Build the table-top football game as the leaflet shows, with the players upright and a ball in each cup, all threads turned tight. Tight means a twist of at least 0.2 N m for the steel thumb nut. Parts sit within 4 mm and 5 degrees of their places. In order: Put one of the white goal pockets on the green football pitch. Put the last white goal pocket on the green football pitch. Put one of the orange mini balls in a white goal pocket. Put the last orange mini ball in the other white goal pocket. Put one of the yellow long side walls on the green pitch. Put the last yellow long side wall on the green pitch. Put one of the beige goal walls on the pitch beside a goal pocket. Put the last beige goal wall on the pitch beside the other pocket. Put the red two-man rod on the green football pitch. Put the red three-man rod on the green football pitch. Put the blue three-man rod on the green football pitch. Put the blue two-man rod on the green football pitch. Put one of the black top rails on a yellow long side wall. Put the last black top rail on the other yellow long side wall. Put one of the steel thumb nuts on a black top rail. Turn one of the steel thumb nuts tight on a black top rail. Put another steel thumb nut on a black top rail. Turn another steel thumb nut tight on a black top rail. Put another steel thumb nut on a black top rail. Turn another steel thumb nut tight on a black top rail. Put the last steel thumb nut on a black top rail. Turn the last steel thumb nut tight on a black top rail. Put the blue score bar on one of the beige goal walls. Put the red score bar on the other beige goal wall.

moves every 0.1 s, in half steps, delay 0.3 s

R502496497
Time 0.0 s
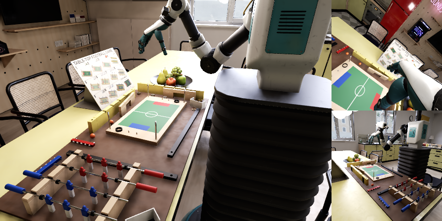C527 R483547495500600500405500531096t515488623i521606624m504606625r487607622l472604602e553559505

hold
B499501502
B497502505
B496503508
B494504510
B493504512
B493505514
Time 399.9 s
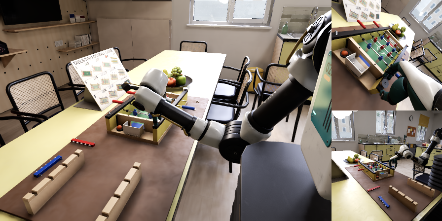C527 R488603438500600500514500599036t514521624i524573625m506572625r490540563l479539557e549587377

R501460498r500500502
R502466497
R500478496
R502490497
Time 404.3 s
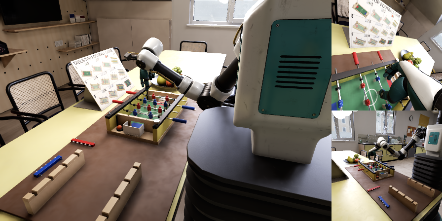C527 R473589501501600499471501596034t515522625i524571625m506571625r490540566l478539560e543580443

R500492488502500501500
hold
R502498501
hold
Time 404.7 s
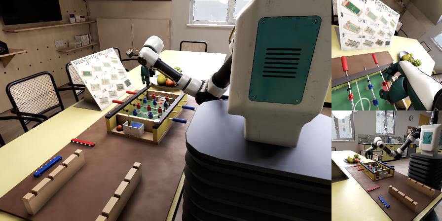C527 R473589509501600500471501596034t515522625i524571625m506571625r490540566l478539560e542581454

hold
hold
hold
hold
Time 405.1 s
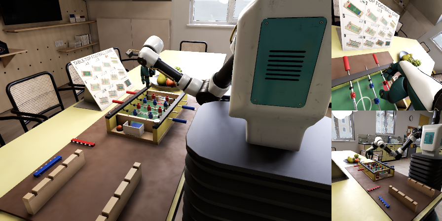C527 R473588508500600500471500596034t515522625i524571625m506571625r490540566l478539560e543581454

hold
R511504517500492500500
R522512539500482500500
R536520563500472500500
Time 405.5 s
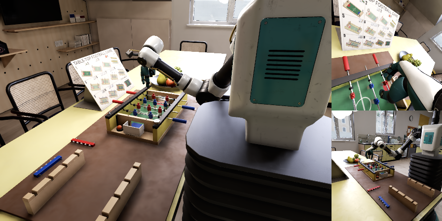C527 R473589508500600500471500596034t515522625i524571625m506571625r490540566l478539560e543581454

R544526577500466500500
R548528586500462500500
R549528589501460503500
R549528589501458503500
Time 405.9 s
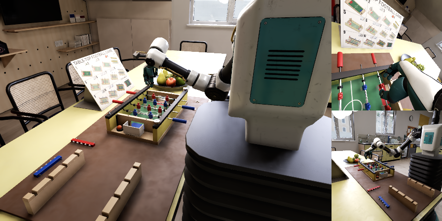C527 R477591515501600500461500592034t515522625i524571625m506571625r490540566l478539560e553577462

R547528588501460503500
R547530585501462503500
R544536582502464501500
R536550568502470501500
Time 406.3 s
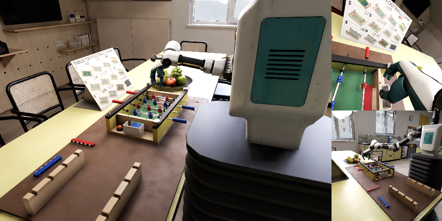C527 R487598534501600500437501578034t515522625i524571625m506571625r490540566l478539560e573561477

R526564549500478500500
R515566527500486500500
R507552508
R503526499
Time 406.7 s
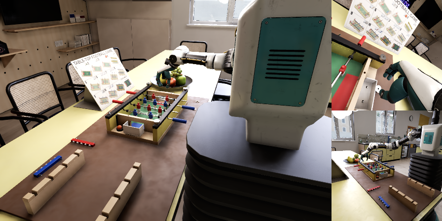C527 R496608552500600500419500558034t515522625i524571625m506571625r490540566l478539560e573555481

R502506497
hold
hold
hold
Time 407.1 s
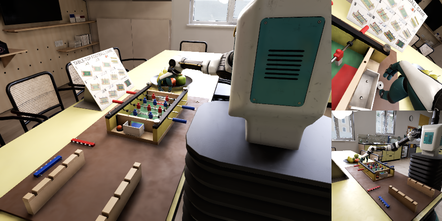C527 R497618554500600500416500555034t515522625i524571625m506571625r490540566l478539560e567559479

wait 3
R502512497
R502530497
R500540496
R499534497
R501520498
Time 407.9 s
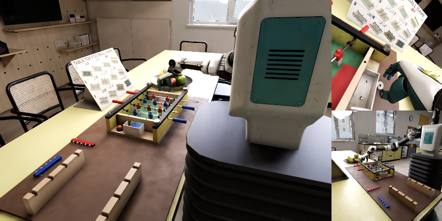C527 R497619554500600500416500555034t515522625i524571625m506571625r490540566l478539560e566560478

hold
hold
Rt500506500i500496500m500495500
hold
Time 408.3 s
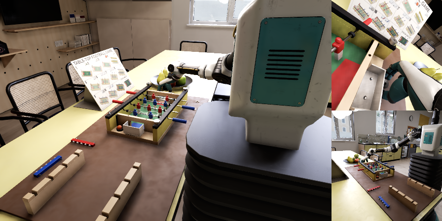C527 R497627554500600499416500555034t515522625i524571625m506571625r490540566l478539560e562563476

Rt500506500i500496500m500495500
Rt500505500i500496500m500495500
Rt500505500i500496500m500495500
Rt500505500i500495500m500495500
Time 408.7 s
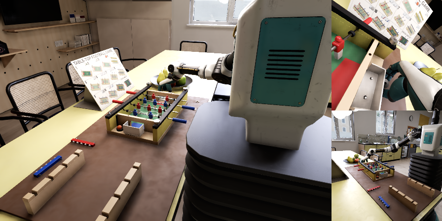C527 R497627554500600500416500555025t515527625i524568625m506567625r490540566l478539560e562563476

Rt500500499i500498500m500500499
Rt501512497i499496499m500495498r500500499l501500499
Rt502523492i498492497m500490496r500500497l501500497
Rt503530488i498487495m499486494
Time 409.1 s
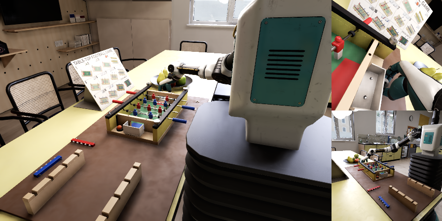C527 R497627555500600500416500555019t515529625i524564626m506564626r490540566l478539560e562563476

R500492496r500500497l501500497
R500482496t502527489i498485495m499486494r500500497l501501497
R502470497
R501464498r500500497l500500498
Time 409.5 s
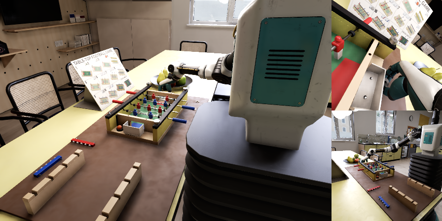C527 R497627555500600500416500555016t516533624i524565625m506563625r490540563l479539557e562563476

R502466497l500500498
R502478497r500501497l500500498
R502490497
hold
